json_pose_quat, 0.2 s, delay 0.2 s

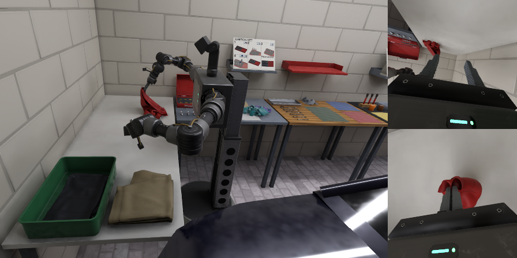R 488 -474 1028, 52 1 -86, 2 -100 0, 2. L 494 236 1017, 16 -83 -53, 98 18 0, 60. Base. Camera 342 1350 1626, -14 -88 -46, -99 12 7
{"right": {"position": [0.488, -0.474, 1.028], "rotation": [0.004, -0.964, -0.008, -0.268], "gripper": 0.002}, "left": {"position": [0.494, 0.236, 1.017], "rotation": [0.374, 0.560, 0.671, -0.309], "gripper": 0.060}, "base": [0.000, 0.000, 0.000]}

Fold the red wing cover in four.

{"right": {"position": [0.530, -0.410, 1.089], "rotation": [0.009, -0.949, -0.018, -0.314], "gripper": 0.000}}
